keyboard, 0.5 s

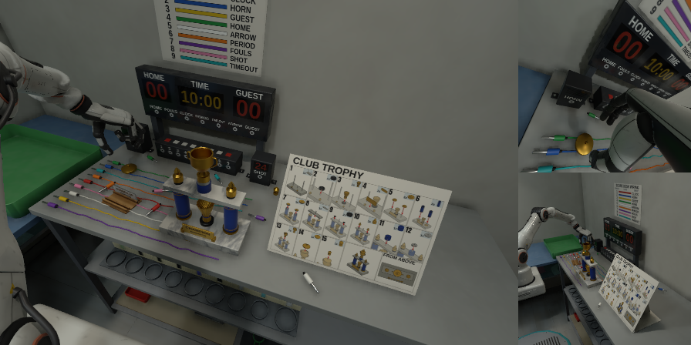R -471 517 760, 1 100 -1, 69 0 72, 69, tips 21 21 177, 33 111 178, 9 112 178, -14 57 94, -31 55 85. Base. Camera 634, 5 62 78, 100 -8 0

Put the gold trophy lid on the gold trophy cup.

> a2 f37 w1 e1
